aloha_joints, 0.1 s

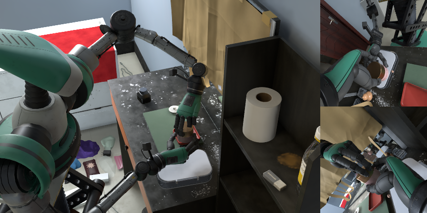R joints 20 0 -56 89 -57 -14 157, 451 249 137, 17 99 1, 99 -17 0, 54, tips 15 13 124, 24 82 126, 6 83 125, -10 40 65, -21 39 59. L joints -48 124 39 93 148 -71 -99, 450 256 174, 0 0 -100, 34 94 0, 51, tips 14 -13 124, 24 -78 125, 6 -79 125, -10 -43 56, -22 -42 51. Torso joints 238. Camera 560 -886 1181, -13 77 -62, 99 14 -4
[-0.836, 2.158, 0.683, 1.625, 2.580, -1.231, -1.732, 0.53, 0.014, -0.013, 0.124, 0.024, -0.078, 0.125, 0.006, -0.079, 0.125, -0.010, -0.043, 0.056, -0.022, -0.042, 0.051, 0.349, -0.001, -0.972, 1.553, -0.994, -0.241, 2.737, 0.57, 0.015, 0.013, 0.124, 0.024, 0.082, 0.126, 0.006, 0.083, 0.125, -0.010, 0.040, 0.065, -0.021, 0.039, 0.059, 0.238]

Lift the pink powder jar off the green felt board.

[-0.785, 2.105, 0.648, 1.686, 2.560, -1.140, -1.602, 0.38, 0.017, -0.052, 0.112, 0.022, -0.056, 0.120, 0.005, -0.058, 0.119, -0.011, -0.042, 0.056, -0.021, -0.041, 0.051, 0.349, -0.001, -0.973, 1.554, -0.994, -0.242, 2.737, 0.40, 0.018, 0.052, 0.114, 0.022, 0.059, 0.122, 0.006, 0.063, 0.120, -0.010, 0.040, 0.062, -0.020, 0.040, 0.056, 0.238]
